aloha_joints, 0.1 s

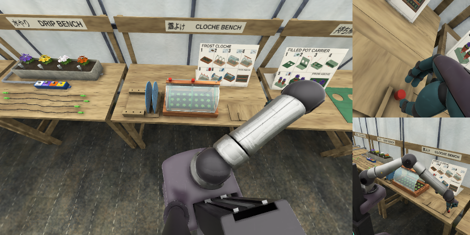R joints 68 66 -8 63 59 45 -97, 352 -581 54, 0 0 -100, 97 -26 0, 30, tips 15 24 124, 23 70 126, 7 70 125, -10 40 66, -22 39 60. Torso joints 737. Base. Camera 7 136 787, 50 -11 -86, -21 -98 0
[1.193, 1.144, -0.140, 1.099, 1.025, 0.783, -1.685, 0.32, 0.015, 0.024, 0.124, 0.023, 0.070, 0.126, 0.007, 0.070, 0.125, -0.010, 0.040, 0.066, -0.022, 0.039, 0.060, 0.737, 0.000, 0.000, 0.000]

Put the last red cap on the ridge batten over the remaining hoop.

[1.194, 1.193, -0.140, 1.083, 1.056, 0.764, -1.723, 0.24, 0.015, 0.031, 0.123, 0.023, 0.066, 0.125, 0.007, 0.067, 0.125, -0.010, 0.041, 0.064, -0.021, 0.039, 0.058, 0.737, 0.000, 0.000, 0.000]
